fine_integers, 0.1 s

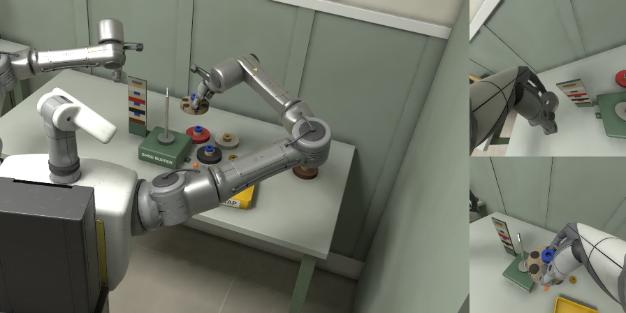R 619 -236 1020, 6 46 -88, 99 -13 0, 16, tips 16 28 122, 18 72 123, 7 49 68, -12 46 60. L 703 27 1029, 0 0 -100, -98 -20 0, 27, tips 15 -20 122, 17 -78 124, 7 -49 68, -11 -47 60. Base. Camera -850 -347 1929, 80 -2 -60, 5 -99 10
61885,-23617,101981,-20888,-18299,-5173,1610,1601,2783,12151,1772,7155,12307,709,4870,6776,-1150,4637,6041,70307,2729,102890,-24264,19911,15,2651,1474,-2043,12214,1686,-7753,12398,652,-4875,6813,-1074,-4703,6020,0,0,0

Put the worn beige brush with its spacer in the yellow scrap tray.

60603,-25427,99541,-22457,-16698,-5447,96,1600,4076,11848,1969,5875,11821,711,4831,6799,-1102,4605,6053,70342,2761,102903,-24266,19907,13,1175,1474,-3144,12013,1865,-6621,12068,653,-4883,6815,-1072,-4710,6018,8,-11,-4
